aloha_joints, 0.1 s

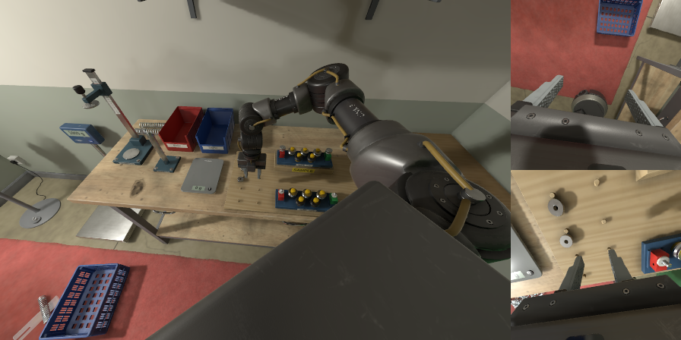R joints 88 35 -113 99 -67 -4 11, 487 -273 96, 0 0 -100, -61 -79 0, 44. L joints -69 125 15 45 -51 47 141, 444 758 213, 1 1 -100, 79 -61 0, 110. Torso joints 904. Base. Head -32 52. Camera 89 -41 698, 54 -33 -78, -54 -84 -1
[-1.200, 2.178, 0.254, 0.781, -0.884, 0.815, 2.463, 1.00, 1.537, 0.614, -1.970, 1.726, -1.166, -0.074, 0.187, 0.40, 0.904, 0.000, 0.000, 0.000, -0.565, 0.901]

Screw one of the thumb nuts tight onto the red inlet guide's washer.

[-1.188, 2.180, 0.221, 0.801, -0.836, 0.821, 2.503, 1.00, 1.490, 0.491, -1.974, 1.499, -1.127, -0.031, 0.102, 0.40, 0.908, 0.000, 0.000, 0.000, -0.564, 0.901]
